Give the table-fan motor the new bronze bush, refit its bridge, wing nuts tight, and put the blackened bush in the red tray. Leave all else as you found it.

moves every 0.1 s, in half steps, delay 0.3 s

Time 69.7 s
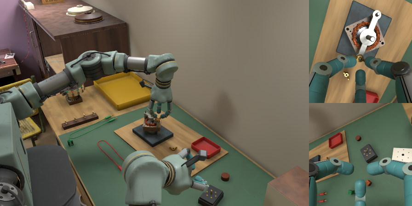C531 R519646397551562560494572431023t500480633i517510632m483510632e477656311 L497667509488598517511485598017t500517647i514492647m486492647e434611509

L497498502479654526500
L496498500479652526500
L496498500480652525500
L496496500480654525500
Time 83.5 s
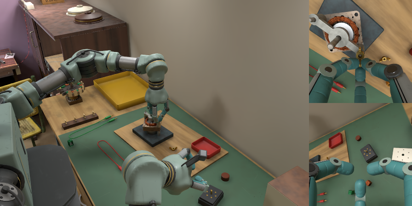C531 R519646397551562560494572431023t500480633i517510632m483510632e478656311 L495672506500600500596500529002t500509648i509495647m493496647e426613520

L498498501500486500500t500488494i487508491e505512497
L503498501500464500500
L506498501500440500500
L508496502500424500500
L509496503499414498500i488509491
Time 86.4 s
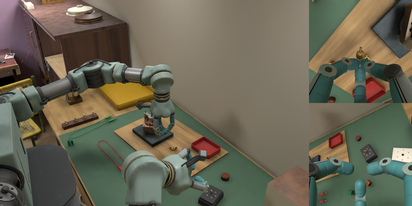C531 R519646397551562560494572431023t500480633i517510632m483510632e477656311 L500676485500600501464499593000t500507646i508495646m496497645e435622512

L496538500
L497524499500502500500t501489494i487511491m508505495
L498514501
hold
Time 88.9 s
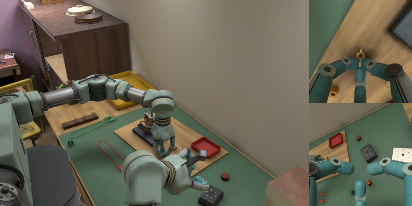C531 R519646397551562560494572431023t500480633i517510632m483510632e478656311 L500696482499600501476499597002t500509647i509494646m494496646e436635510

Lt500518500m482490501
hold
hold
hold
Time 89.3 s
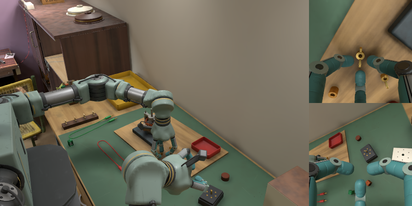C531 R519646397551562560494572431023t500480633i517510632m483510632e478656311 L500697482499600501476499597030t500524646i521488646m482489646e436635510

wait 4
L497496499
L497484499
L497470499500502500500
L497450499500510500500
L497432502500524500500
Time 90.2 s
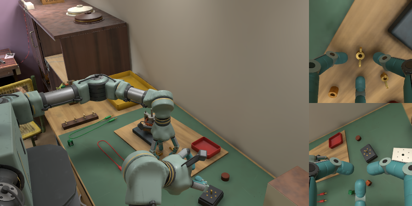C531 R519646397551562560494572431023t500480633i517510632m483510632e478656311 L500696482499600501476499597047t500532647i528484646m473484647e436635510

L493406512498546501500
L488390529498568501500
L480390561497582499500
L470404591497590499500
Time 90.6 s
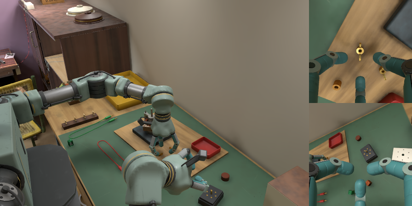C531 R519646397551562560494572431023t500480633i517510632m483510632e478656311 L500690482499600501481499598047t500532647i528484646m473484647e436631510

L463424616497590499500
L459440629497590499500
L460450630499584498500
L462458622500578500500
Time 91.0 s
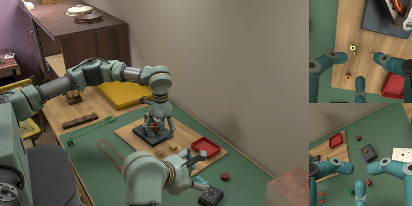C531 R519646397551562560494572431023t500480633i517510632m483510632e478656311 L497672492500600500528500596047t500532647i528484646m473484647e429615517

L469466596500560500500
L476476570500544500500
L484486539
L493494519502512499500
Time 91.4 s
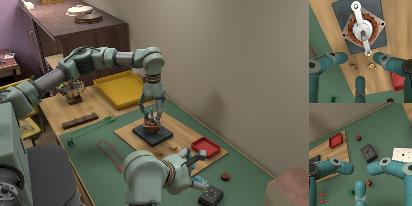C531 R519646397551562560494572431023t500480633i517510632m483510632e477656311 L491664512500600500568500573047t500532647i528484646m473484647e420609524

L496496505
hold
L497496499500500500500
hold
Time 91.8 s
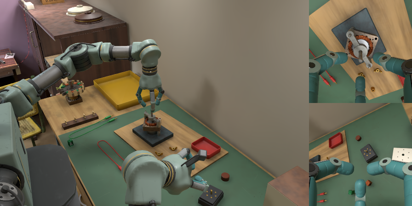C531 R519646397551562560494572431023t500480633i517510632m483510632e477656311 L489662519500600499578500562047t500532647i528484646m473484647e418608526

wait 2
L496510500
L496522500
L496540500
L497550499
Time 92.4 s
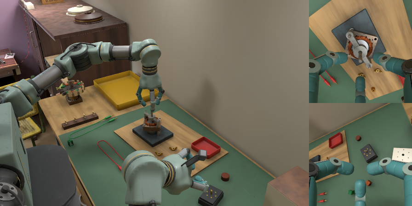C531 R519646397551562560494572431023t500480633i517510632m483510632e477656311 L489662519500600500578500562047t500532647i528484646m473484647e419608525

L497554499
L497552499
L497544499
L497534499
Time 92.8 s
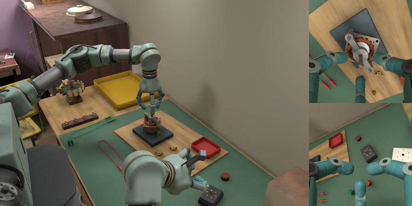C531 R519646397551562560494572431023t500480633i517510632m483510632e477656311 L489667519500600500578500562047t500532647i528484646m473484647e418611527

L497522499
hold
hold
hold
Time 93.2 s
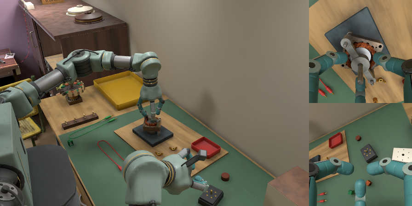C531 R519646397551562560494572431023t500480633i517510632m483510632e477656311 L489675519500600500578500562047t500532647i528484646m473484647e419616528

hold
Lt500495500i496502500m505503500
hold
Lt500495500i496502500
Lt500495500i496502500m505503500
Lt500495500i496502500m505503500
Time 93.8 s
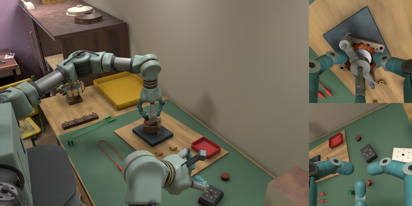C531 R519646397551562560494572431023t500480633i517510632m483510632e477656311 L489677519500600500578500562046t500531647i527484646m473484647e419617528

Lt500495500i496502500m505503500
Lt500495500i496503500m500501499
Lt500500499i496503500
Lt500500499i496503500
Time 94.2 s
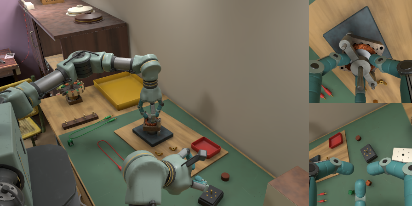C531 R519646397551562560494572431023t500480633i517510632m483510632e477656311 L489677519500600500578500562034t500524647i522487646m479488647e419617528

Li496504500
Li495504500
Lt500495498i493505497m506504498
Lt500483493i480513488m520512490
Lt500473486i469519476m531518479
L498494501t500471483i466521472m532519476
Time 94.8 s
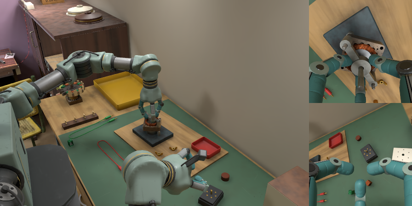C531 R519646397551562560494572431023t500480633i517510632m483510632e477656311 L489677519500600500578500562030t500524647i518488648m479488646e419617528

L497486499i467521473
L497474499t500472484m530519477
L497460499t500473485i468521474
L497450499
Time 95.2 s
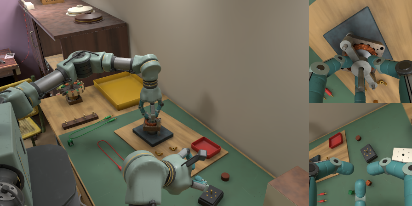C531 R519646397551562560494572431023t500480633i517510632m483510632e477656311 L489677519500600500578500562025t500521646i516489646m483489645e419617528

L497444499
L497440499
L497438499
L497440499
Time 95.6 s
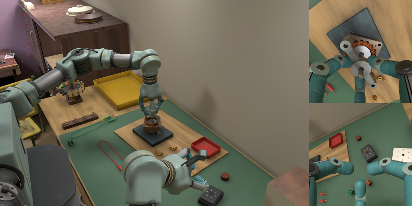C531 R519646397551562560494572431023t500480633i517510632m483510632e477656311 L489671519500600500578500562024t500521646i516489646m483489645e418614528

L497446499
L497460499
L497476499
Lm529521477
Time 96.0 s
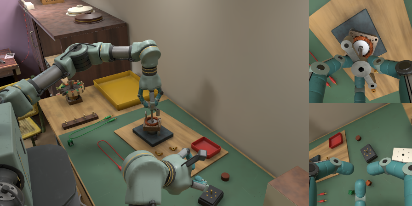C531 R519646397551562560494572431023t500480633i517510632m483510632e477656311 L489662519500600500578500562024t500521646i516490646m483489645e418609526

hold
hold
R493494512499494503500 L496486498499502498500
R490490525499486506500 L494474494494504494500
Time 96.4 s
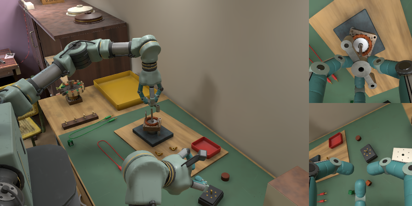C531 R519646397551562560494572431023t500480633i517510632m483510632e477656311 L489658519500600500578500562024t500521646i516490646m483489645e418606525

R480484551498470511500 L490466485480512484500
R474476574498458516500 L484466475465520472500
R467472593502446518500 L479466468455526463500
R463468605506440520500 L477466465450530456500e432564568
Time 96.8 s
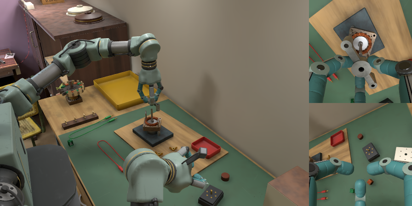C531 R518645399547563562496572430023t500480633i517510632m483510632e478655312 L489656518502600498579500561024t500521646i516490646m483489645e418605525

R463468609512436518500 L477464460450530452500
R462470610516436518500e539508613 L477464457451530446500
R463470609522436516500 L479462456453528445500
R461472609529438515500 L479462456455526441500
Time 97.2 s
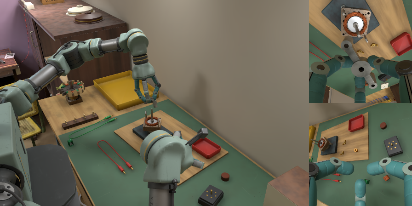C531 R513642415521566572509572432024t500480633i517510632m483510632e485653323 L487651512519594473587496549024t500521646i516490646m483489645e408610534

R462472610535442513500 L479464456457524440500
R462472610539444513500 L478466455457522440500
R462472610545448511500 L478466455457520437500
R462474610550452511500e494540623 L481466455459516436500
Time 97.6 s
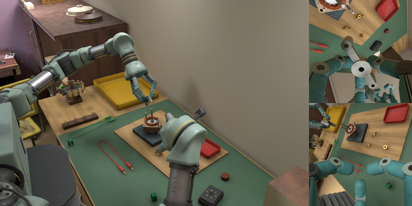C531 R506637433486557581524582447024t500480633i517510632m483510632e491654341 L485645504540574446590479538024t500521646i516490646m483489645e397623543

R461476609553456511500e484544627 L481468455460514435500
R459478610553462511500 L481468453462510434500
R455482603544472510500 L481468453462508434500t500473484i469521474m529522477
R451488594532482505500 L482470454463504436500
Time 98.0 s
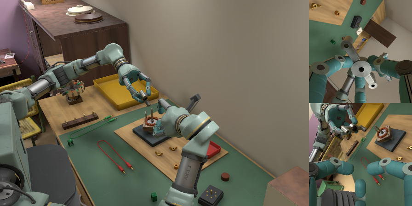C531 R499632451458534584530593478024t500480633i517510632m483510632e492659359 L482639496553542427583457535024t500521646i516490646m483489645e387638547

R455494574521490503500 L487474461469502448500
R464498554 L489480472478500462500
R477500531 L494486483488500477500i470520476m530520477
hold
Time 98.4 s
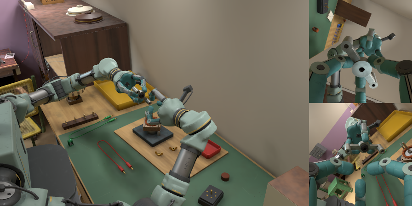C531 R491629469444512582526596504024t500480633i517510632m483510632e488665378 L480633489559505419565437543024t500522646i515490645m482490645e381655546

L498496494
L498498494499500498500
hold
hold
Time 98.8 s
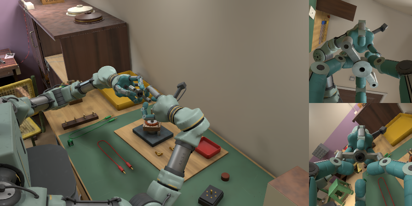C531 R488629474442509581526596508024t500480633i517510632m483510632e486667384 L479631487559492419556433548024t500522646i515490645m482490645e380664543

Li471521477
hold
hold
R498496494 L500496493
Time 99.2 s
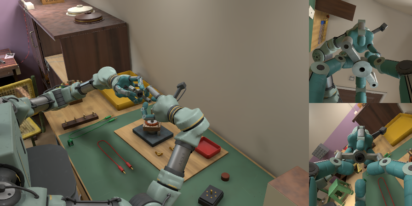C531 R488629474443509581526596508024t500480633i517510632m483510632e486667384 L479631486559491420556433548024t500522646i515490645m482490645e380665543

R500496493 L502496492
hold
hold
hold
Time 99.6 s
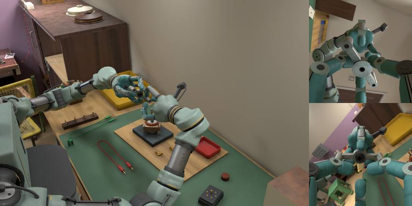C531 R488629474443509581526596508024t500480633i517510632m483510632e486667384 L479631486559491420556433548024t500522646i515490645m482490645e381665542

R498498497
hold
R496498498
R492498505501500502500
R485500514502500503500
R475502528503500508500
R471502536503502508500
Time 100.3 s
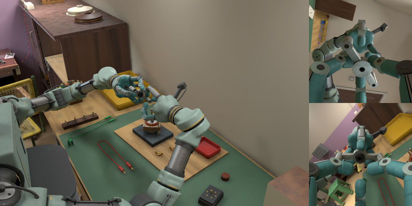C531 R488629474443509581526596508024t500480633i517510632m483510632e486667383 L479631486559491420556433548024t500522646i515490645m482490645e381665542

R471502536e480518535
R475500528502502503500
R479500523
R481500519501500502500
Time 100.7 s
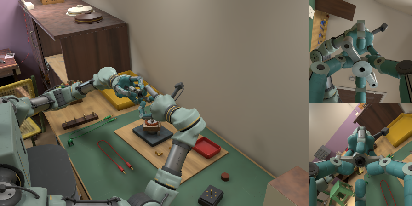C531 R484630479443506582522597509024t500480633i517510632m483510632e483670388 L479631486559491420556433548024t500522646i515490645m482490645e381665542

R485498517
R485498514 Lt500471484i472521478m529521477
hold
hold
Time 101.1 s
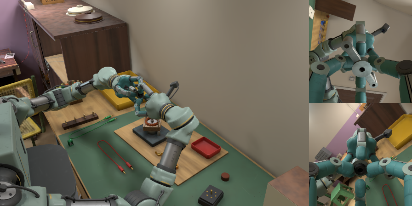C531 R481630483443505582521597509024t500480633i517510632m483510632e481671391 L479631486559491420556433548024t500522646i515490645m482490645e381665542

R494498502
hold
Rm499500501
Ri500501501
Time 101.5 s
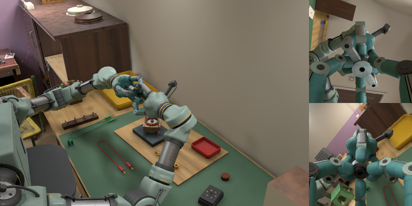C531 R480630484443504582521597509023t500480632i517510632m483510632e481672392 L479631486559491420556433548024t500522646i516491645m482490645e381665542

Rt500505501i496498501m504498501
hold
Rt500504500
Rt500499500i496498500m504498500
Ri501500500m504497500
Rm502499500
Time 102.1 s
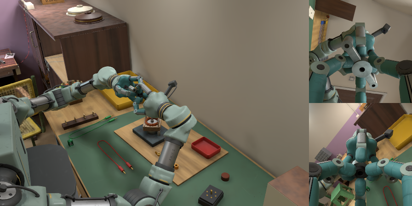C531 R480630484443504582521597509016t500484633i514508633m486508633e481672392 L479631486559491420556433548024t500522646i516491645m482490645e380665542

Rt500510494i488493491m511494491
Rt500519487i477487480m521488480
Rt500524480i471484468m527484468
Rt500523481m527484470
Ri471483469
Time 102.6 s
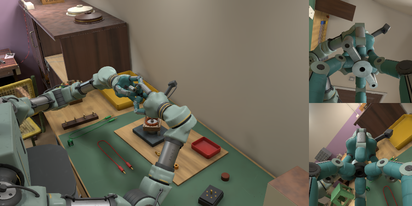C531 R480630485443504582521597509013t500484631i513507631m489506631e481672392 L479631486559491420556433548024t500522646i516491645m483490645e381665542

hold
R496498498m527484469 Lt500471483i472520479m528521478
R500498496
R500496493
R502496489
R505496485
R506496484
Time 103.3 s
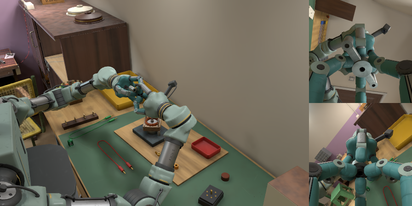C531 R480630484443504582521597509012t500485632i513508632m489507632e481672392 L479631486559491420556433549024t500522646i516491645m482490645e381665542

R508496483
R510496482
R511496481
R511496481t500523479i471483466
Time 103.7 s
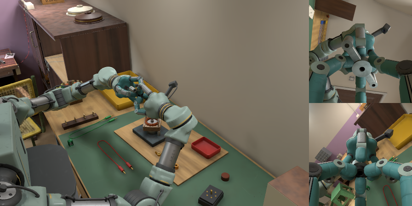C531 R481630483443504582521597509012t500485632i513508632m489506632e481672391 L479631485559491419556433548024t500522646i516491646m483490645e381665542

R511496481
hold
R503496491
hold
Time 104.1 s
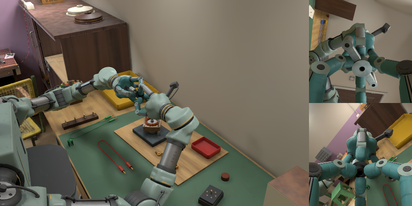C531 R481630482443504582521597510012t500485632i513508633m489506632e482671390 L479631485558491419556433548024t500522646i516491646m483490645e381665542

hold
R506496487
R513496475 Lt500470482i472520479m527522478
R523494459
R532496451
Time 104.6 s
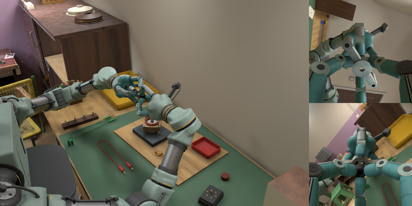C531 R483630480443504582521597509012t500485632i512508632m489506632e482671389 L479631486559491420556433548024t500522646i516491646m483490645e381665542

R543504453498502489500
R554516463495506477500
R564536485489510457500
R571554507484512439500
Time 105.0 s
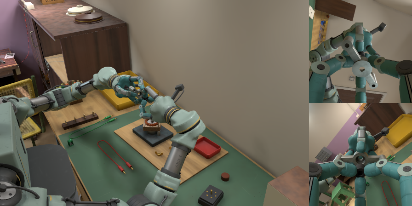C531 R487630475443505582521597509012t500485632i512508632m489506632e485670383 L479631486559491420556433548024t500522646i516491646m482490645e381665542

R576566522479512428500e525432494
R579570527478512421500e520434506
R581572529477512420500i472482466
R581572529476510418500
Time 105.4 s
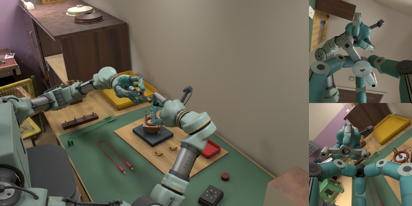C531 R496636472449519584540592504012t500485632i512508632m489506632e488664379 L479631486559491420556433548024t500522646i516491646m482490645e381665542

R580574532474508419500
R580574532472506420500
R578574533471504421500
R577574531470504420500
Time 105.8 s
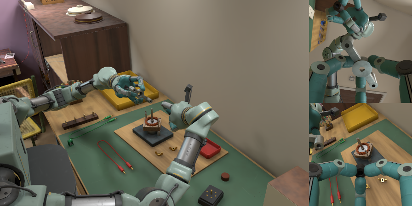C531 R512650478472551581579561489012t500485632i513508632m489506632e491652380 L479631486559491420556433548024t500522646i516491646m482490645e381665542

R577574531468504421500
R576574532467502424500
R569574529469502430500
R558574524473502439500e481514555
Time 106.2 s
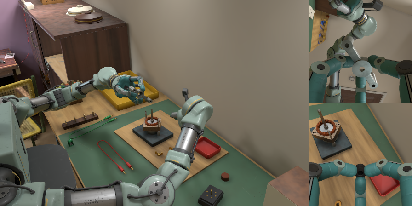C531 R524662483498568573595524481012t500485632i513508632m489506632e491648384 L479631486559491420556433548024t500522646i516491646m482490645e381665542

R539564516480502458500e481522541
R520550509e482526528
R507530500496500491500
hold
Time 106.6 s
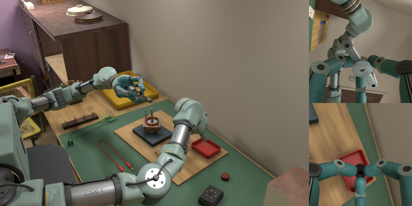C531 R537675488528575560596480480012t500485632i513508632m489506632e489647391 L479631486559491420556433548024t500522646i516491646m482490645e381665542

hold
Li473520480m527522479
hold
hold
